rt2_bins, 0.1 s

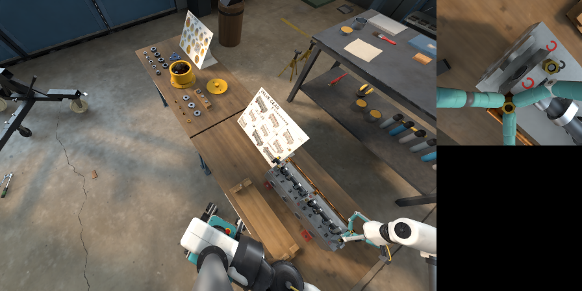R 334 -505 171, 0 1 -100, 26 97 1, 10, tips 0 -12 168, 10 5 168, -10 6 168. Base. Camera 86 17 1017, 39 21 -89, 46 -89 -1

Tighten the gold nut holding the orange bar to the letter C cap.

0 128 128 128 127 127 113 255 128 133 125 124 126 125 133 124 124 128 128 128
